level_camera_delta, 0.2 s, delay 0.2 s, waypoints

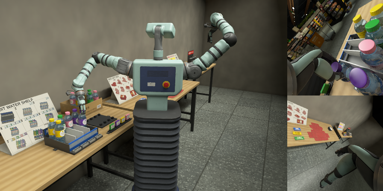R 531 148 1915, 0 100 0, 7 0 100, 81, tips 13 -10 103, 18 89 104, 3 90 105. L -427 602 1516, 1 100 -2, -52 2 85, 22, tips 13 -19 105, 18 -55 106, 4 -53 106. Base. Camera 759, 0 30 95, 100 0 0

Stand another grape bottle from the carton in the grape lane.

R501501500500500500500t500500500 L500490500501500501516t500509500i500488500m500487500 B500500500
